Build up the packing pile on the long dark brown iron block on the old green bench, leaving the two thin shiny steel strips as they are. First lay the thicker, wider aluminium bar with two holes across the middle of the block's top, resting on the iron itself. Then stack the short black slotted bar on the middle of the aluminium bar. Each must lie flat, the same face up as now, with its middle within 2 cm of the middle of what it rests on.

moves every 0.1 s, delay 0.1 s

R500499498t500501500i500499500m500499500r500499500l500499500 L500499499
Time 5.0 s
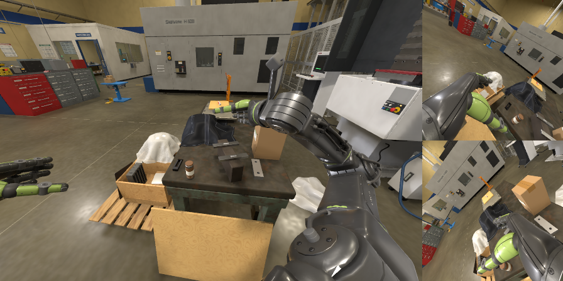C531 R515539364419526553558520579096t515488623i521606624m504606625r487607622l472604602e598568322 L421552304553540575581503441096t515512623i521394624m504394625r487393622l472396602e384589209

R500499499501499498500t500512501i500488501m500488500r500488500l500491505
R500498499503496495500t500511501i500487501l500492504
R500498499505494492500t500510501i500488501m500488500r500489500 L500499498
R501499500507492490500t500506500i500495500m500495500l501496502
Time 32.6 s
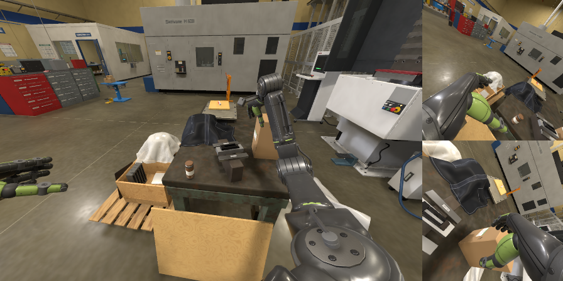C531 R555568408532594515472494596080t515500624i522594626m504594626r487595621l472594607e568581336 L421552302553540575581503442096t515512623i521394624m504394625r487393622l472396602e383588208

Rl500502499
hold
hold
hold
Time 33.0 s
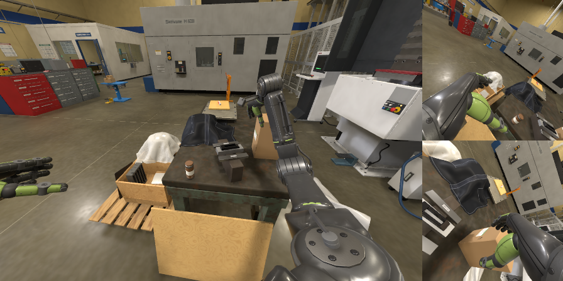C531 R555568408532593515472494596080t515500624i522594626m504594626r487595621l473594608e568581336 L421552302553540575581503442096t515512623i521394624m504394625r487393622l472396602e383588208

hold
hold
hold
hold
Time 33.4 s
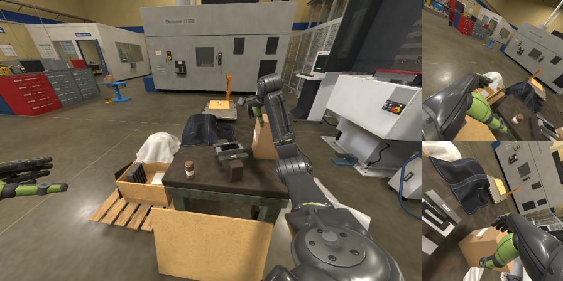C531 R555568408532593515472494596080t515500624i522594626m504594626r487595621l473593608e568581336 L421552302553540575581503442096t515512623i521394624m504394625r487393622l472396602e383588208

done
